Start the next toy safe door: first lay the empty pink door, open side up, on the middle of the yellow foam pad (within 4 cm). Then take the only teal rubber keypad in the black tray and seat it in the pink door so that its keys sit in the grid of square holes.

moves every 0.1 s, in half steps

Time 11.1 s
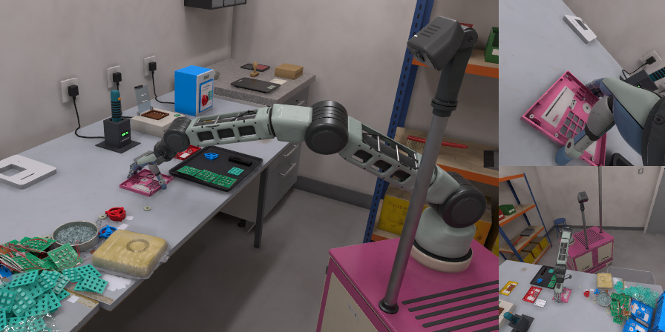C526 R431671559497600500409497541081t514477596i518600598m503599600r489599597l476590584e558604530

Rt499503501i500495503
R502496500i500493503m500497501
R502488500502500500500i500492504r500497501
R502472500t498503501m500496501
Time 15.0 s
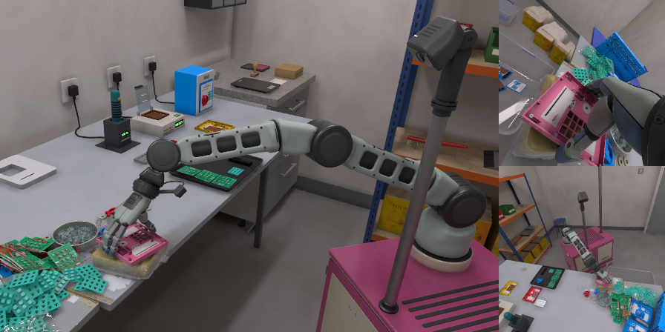C526 R441661469498600498438497422081t514478597i518599599m504598600r490598598l476590584e556610519

hold
hold
hold
hold
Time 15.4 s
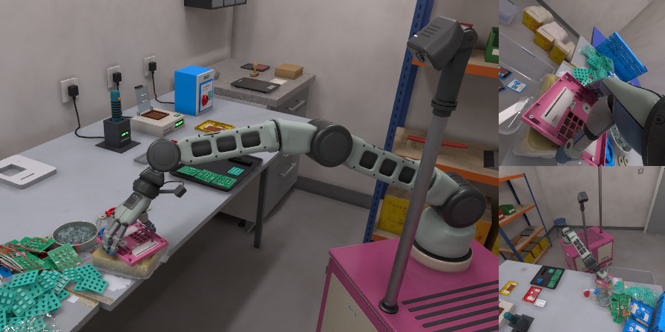C526 R441661469498600498438497422081t514478597i518600599m503598601r489598598l476590584e556610519

R502500500
R502502500
R502504498
R502504498
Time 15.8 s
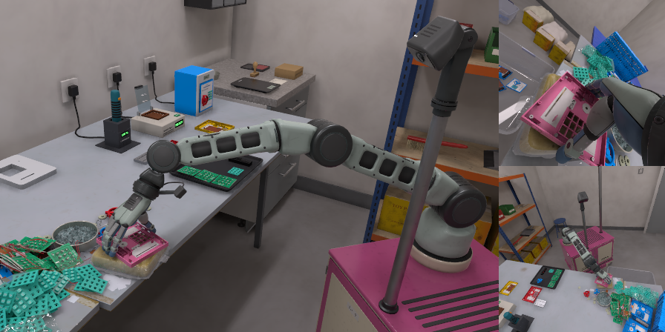C526 R441662469498600498438497422081t513478597i518600599m503598601r489598598l476590584e556610519

R502506500
R502506500
R502496500
hold
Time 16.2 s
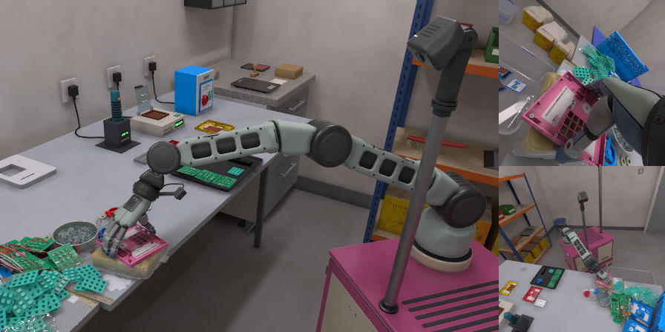C526 R441662469498600498438497422081t513478597i518600599m503598601r489597598l476590584e556610519

hold
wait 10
Ri501494502
Rt499501500i500497501m500497500r500497501
Rt500499500i500501500m500501500r500501500
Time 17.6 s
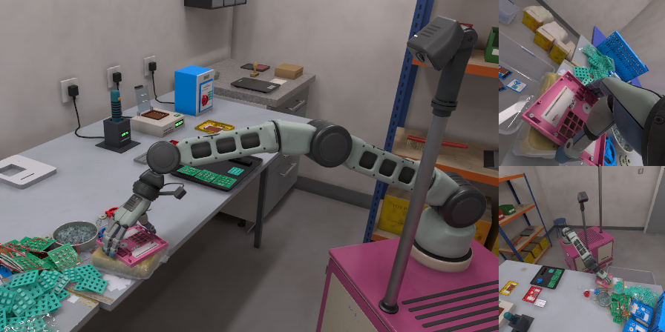C526 R441662469498600498438497422081t514478597i518600598m503598600r489598598l476590584e556611519

Rt498498499i500502499m500502499r500502499l500502499
Rt498497498i500502498m500503498r500502498l500503498
Rt498496497i500502498m500503497r500503497l500504497
Rt499494495i500505495m500507495r500508494l499509492
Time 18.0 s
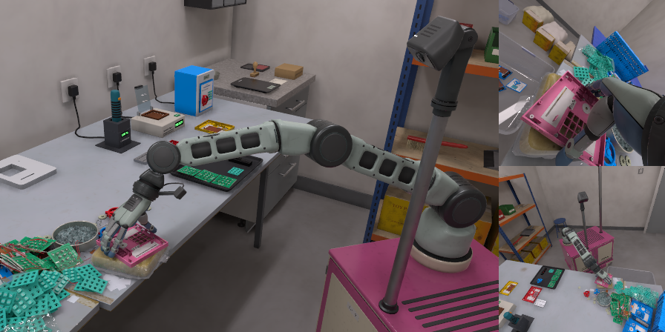C526 R441662469498600498438497422081t512473594i517602598m503602598r489601595l476594582e556610519

Rt500495494i500510490
Rt501499498i500509491m500503497r500504497l500506495
Rt501502501i500504495l500503496
Ri500497501
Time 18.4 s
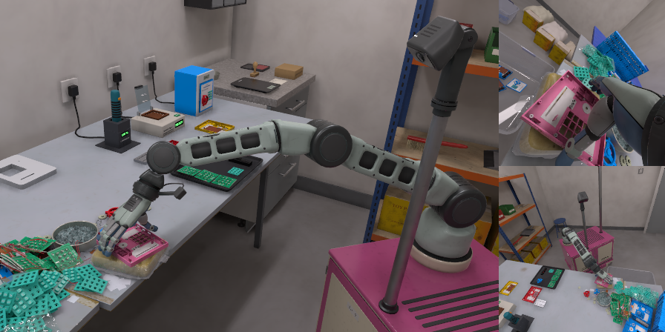C526 R441662469498600498438497422081t513471592i517610590m503606594r489607591l475601574e556611519

Ri500496503
Rr501500500l500501500
Rl500499501
Rl500500501
Rl500501500
R502492498
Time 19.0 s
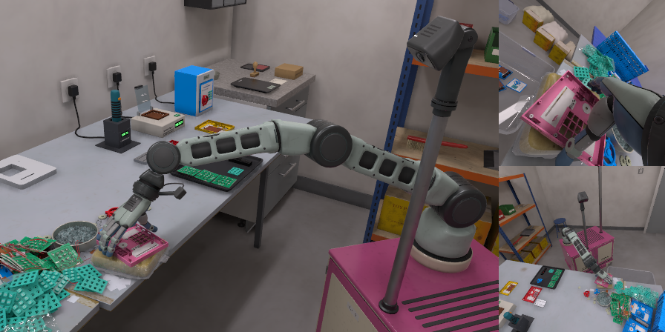C526 R441662469498600498438497422081t513472592i517606593m503606594r490607591l475602573e556611519

R502482498
R504466502
R504450504
R511438517
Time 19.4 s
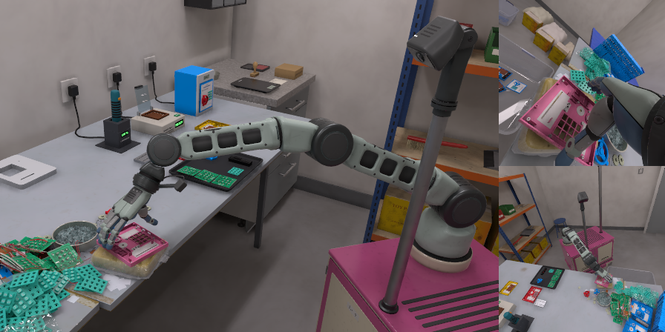C526 R441656470498600498438497422081t513472592i517606593m503606594r490607591l475601574e557609519

R521432537
R532440562500498500500
R543466579500496500500
R548484589500496500500
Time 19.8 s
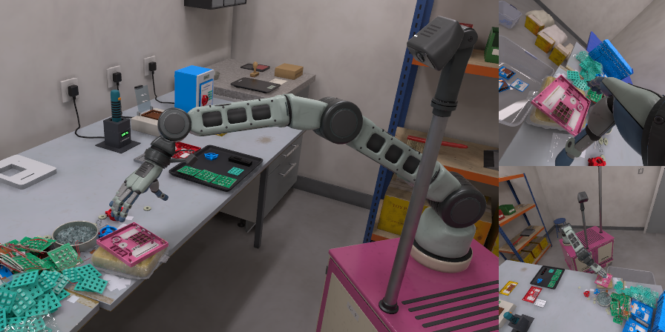C526 R447645482498600498439497421081t513472592i517606593m503606594r490607591l475601574e563594528

R550494591500496498500
R550500591500494498500
R550502593502494500500
R550502591502494500500
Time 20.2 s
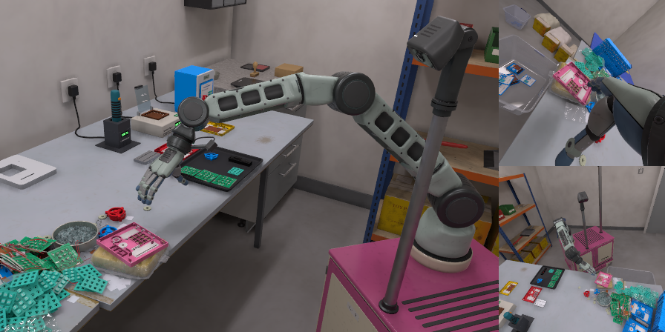C526 R458645502498600499442498418081t513472592i517606593m503606594r490607591l475601574e573581543

R550502591500494498500
R548502593500494498500e537468550
R550500593502494500500e539468547
R550500589502494498500e537474548
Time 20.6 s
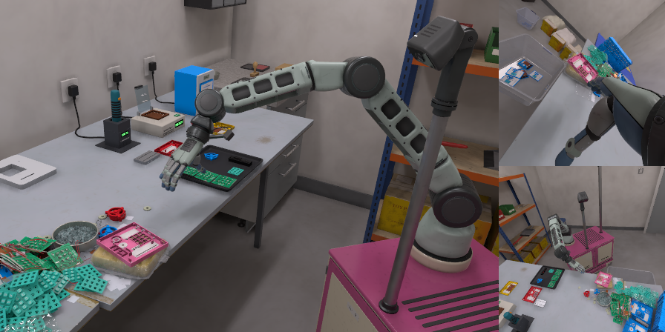C526 R469646522499600499446498416081t513472592i517606593m503606594r490607591l475601574e582574555

R550500591500494498500
R550500593500494500500
R548502589502494500500
R548502591502496498500
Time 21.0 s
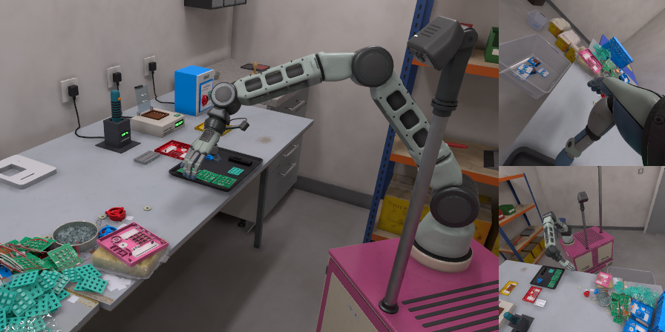C526 R479647542499600499450499414081t513472592i517606593m503606594r490607591l475601574e590569565

R548500591500496498500
R550500591500494498500
R550502591
R550504591500496500500
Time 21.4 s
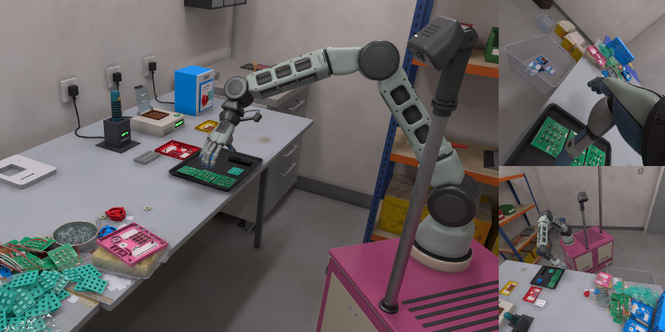C526 R490648562500600499452499412081t513472592i517606593m503606594r490607591l475601574e597567575

R550506591502494500500e528494530
R546514581
R539526572500498498500
R530538554
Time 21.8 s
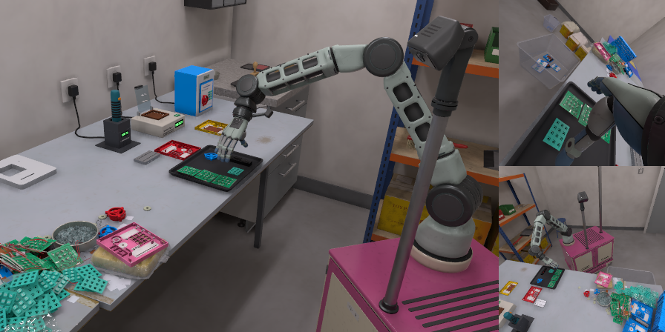C526 R500652580500600500455500411081t513472592i517606593m503606594r490607591l475601574e603566582

R516544529
R509540511
R504528502
R502514498
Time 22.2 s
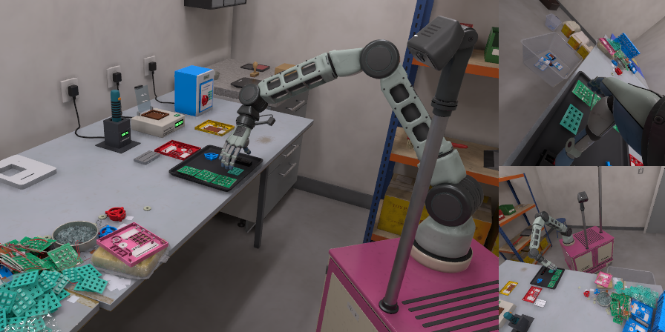C526 R502660585500600499455500411081t513472592i517606593m503606594r490607591l475601574e602569586

hold
hold
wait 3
R500498496
hold
